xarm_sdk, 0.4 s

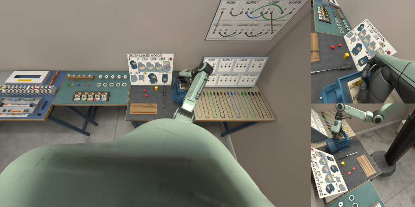R 718 -5 189, -2 -3 -100, 56 83 -3, 4, tips 20 39 129, 28 72 131, 8 53 87, -14 49 78. Base. Camera 92 20 914, 46 15 -88, 31 -95 0
arm.set_servo_cartesian([718.5, -4.9, 189.2, -178.1, -0.2, 146.1])
arm.set_gripper_position(29)
arm.move_thumb(19.9, 39.4, 128.7)
arm.move_index(27.6, 71.8, 130.8)
arm.move_middle(8.2, 53.1, 87.2)
arm.move_ring(-13.9, 49.5, 77.8)
base.move(0.0, 0.0, 0.0)

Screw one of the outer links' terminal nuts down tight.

arm.set_servo_cartesian([718.7, -4.9, 189.5, -178.1, -0.2, 146.1])
arm.set_gripper_position(0)
arm.move_thumb(13.5, 49.0, 127.5)
arm.move_index(32.2, 62.4, 129.9)
arm.move_middle(8.2, 53.1, 86.5)
arm.move_ring(-13.9, 49.5, 77.9)
base.move(-0.2, 0.0, 0.0)
